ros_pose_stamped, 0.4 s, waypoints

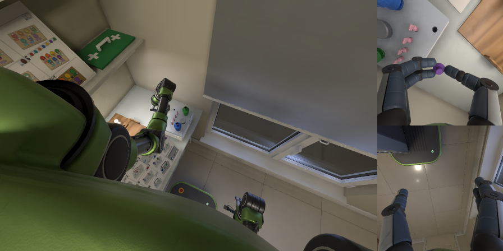R 153 -219 70, 11 0 -99, 99 0 11, 126, tips 0 -75 146, 12 74 147, -12 74 147. L 507 428 152, -8 -4 -100, -53 85 0, 14, tips 0 16 128, 12 -15 130, -12 -15 130. Base. Head 25 62. Camera 91 28 991, 42 20 -88, 42 -91 0
right_pose: {position: {x: 0.1525, y: -0.2191, z: 0.0697}, orientation: {x: 0.705, y: 0.708, z: 0.037, w: 0.038}}
right_gripper: {position: 0.1261}
right_thumb: {thumb_x: 0.0000, thumb_y: -0.0749, thumb_z: 0.1456}
right_index: {index_x: 0.0115, index_y: 0.0737, index_z: 0.1467}
right_middle: {middle_x: -0.0115, middle_y: 0.0737, middle_z: 0.1467}
left_pose: {position: {x: 0.5075, y: 0.4282, z: 0.1523}, orientation: {x: 0.273, y: -0.961, z: 0.010, w: 0.043}}
left_gripper: {position: 0.0139}
left_thumb: {thumb_x: 0.0000, thumb_y: 0.0159, thumb_z: 0.1281}
left_index: {index_x: 0.0115, index_y: -0.0150, index_z: 0.1302}
left_middle: {middle_x: -0.0115, middle_y: -0.0151, middle_z: 0.1299}
base: {forward: 0.0000, left: 0.0000, turn_left: 0.000}
head: {pan: 0.436, tilt: 1.082}

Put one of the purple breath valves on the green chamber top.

right_pose: {position: {x: 0.1523, y: -0.2193, z: 0.0696}, orientation: {x: 0.705, y: 0.708, z: 0.038, w: 0.038}}
right_index: {index_x: 0.0115, index_y: 0.0736, index_z: 0.1468}
right_middle: {middle_x: -0.0115, middle_y: 0.0736, middle_z: 0.1468}
left_pose: {position: {x: 0.5813, y: 0.3277, z: 0.1994}, orientation: {x: 0.033, y: -0.999, z: 0.012, w: 0.011}}
left_gripper: {position: 0.0107}
left_thumb: {thumb_x: 0.0000, thumb_y: 0.0149, thumb_z: 0.1280}
left_index: {index_x: 0.0115, index_y: -0.0137, index_z: 0.1288}
left_middle: {middle_x: -0.0115, middle_y: -0.0140, middle_z: 0.1298}
head: {pan: 0.437, tilt: 1.082}
